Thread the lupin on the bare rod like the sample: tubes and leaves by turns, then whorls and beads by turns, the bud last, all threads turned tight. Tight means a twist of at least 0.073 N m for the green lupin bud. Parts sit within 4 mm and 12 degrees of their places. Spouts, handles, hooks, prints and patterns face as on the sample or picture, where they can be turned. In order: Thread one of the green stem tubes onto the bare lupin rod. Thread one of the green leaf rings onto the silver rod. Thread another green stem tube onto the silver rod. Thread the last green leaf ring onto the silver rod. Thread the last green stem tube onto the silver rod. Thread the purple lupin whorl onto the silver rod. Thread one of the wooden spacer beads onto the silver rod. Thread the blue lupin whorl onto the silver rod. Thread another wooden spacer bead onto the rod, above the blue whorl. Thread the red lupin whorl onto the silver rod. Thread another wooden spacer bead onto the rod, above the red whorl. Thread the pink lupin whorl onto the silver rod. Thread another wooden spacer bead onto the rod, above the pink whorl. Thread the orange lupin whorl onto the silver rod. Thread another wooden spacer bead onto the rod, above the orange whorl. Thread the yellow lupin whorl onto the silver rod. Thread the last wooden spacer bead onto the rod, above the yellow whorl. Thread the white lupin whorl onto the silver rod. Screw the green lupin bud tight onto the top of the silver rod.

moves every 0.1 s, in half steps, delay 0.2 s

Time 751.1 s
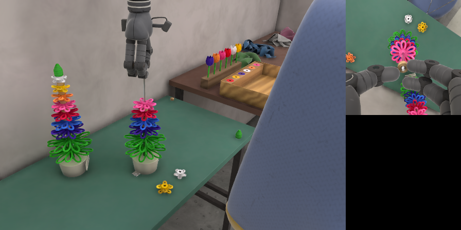C530 R479585454500600500480500402007t500483659i515515661m485509659e568466508

R500562497e481536515
R501554498e482534514
R501538498e489526511
R500522497e493518510
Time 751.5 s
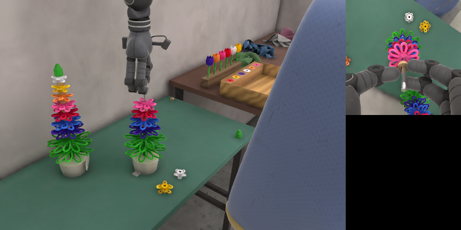C530 R479597455500600500480500402006t500483659i515515661m485509659e563473511

R500510497e498510506
hold
hold
hold
